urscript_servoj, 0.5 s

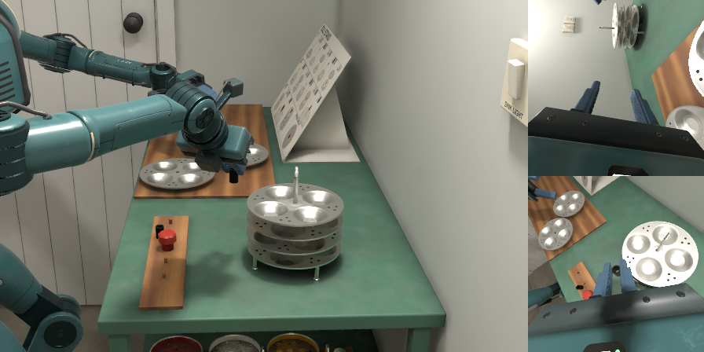R joints 94 70 -97 109 -75 44 -22, 508 -223 183, 42 57 -70, 81 -59 1, 15. L joints 49 57 -63 99 -33 23 -3, 544 136 162, 49 -86 -16, 11 24 -97, 56. Torso joints 342. Base. Camera 305 -1276 628, 22 89 -40, 97 -23 2
servoj([1.6479, 1.2242, -1.6896, 1.9053, -1.3025, 0.7619, -0.3853]) # right
rq_move(221) # right
servoj([0.8637, 1.0031, -1.0964, 1.7288, -0.5820, 0.4049, -0.0561]) # left
rq_move(126) # left
set_torso([0.342])
set_base([0.000, 0.000, 0.0000])

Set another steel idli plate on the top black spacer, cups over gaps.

servoj([1.6917, 1.1835, -1.6188, 1.6981, -1.1386, 0.9160, -0.5524]) # right
rq_move(254) # right
servoj([0.8547, 0.9833, -1.0998, 1.2645, -0.5274, 1.3084, -0.2517]) # left
set_base([0.000, 0.000, 0.0001])
